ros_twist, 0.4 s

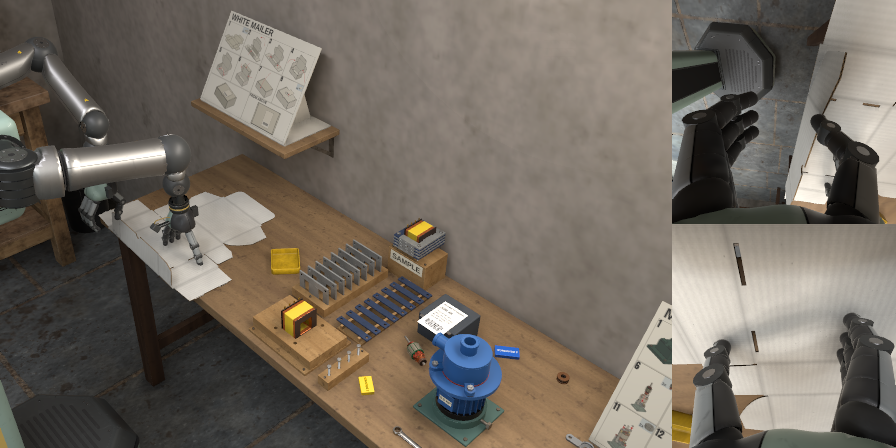R 536 -100 818, 0 0 -100, 0 100 0, 126, tips 0 -74 146, 23 73 147, 0 74 147, -23 73 147. L 391 92 895, -7 0 -100, 100 0 -7, 61, tips 0 41 145, 23 -38 146, 0 -38 146, -23 -38 146. Base. Camera -364 -1658 2160, 57 58 -58, 72 -69 2

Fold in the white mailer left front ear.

right_twist: {linear: {x: 0.000, y: 0.001, z: 0.000}, angular: {x: 0.00, y: 0.00, z: 0.00}}
right_gripper: {position: 0.126}
right_thumb: {thumb_x: 0.000, thumb_y: -0.001, thumb_z: -0.002}
right_index: {index_x: 0.000, index_y: 0.002, index_z: 0.000}
right_middle: {middle_x: 0.000, middle_y: 0.000, middle_z: 0.000}
right_ring: {ring_x: 0.000, ring_y: 0.003, ring_z: 0.000}
left_twist: {linear: {x: -0.036, y: 0.046, z: 0.082}, angular: {x: 0.00, y: 0.00, z: 0.00}}
left_gripper: {position: 0.060}
left_thumb: {thumb_x: 0.000, thumb_y: -0.003, thumb_z: 0.000}
left_index: {index_x: 0.000, index_y: 0.000, index_z: 0.000}
left_middle: {middle_x: 0.000, middle_y: 0.000, middle_z: 0.000}
left_ring: {ring_x: 0.000, ring_y: 0.000, ring_z: 0.000}
cmd_vel: {linear: {x: 0.000, y: 0.000}, angular: {z: 0.000}}
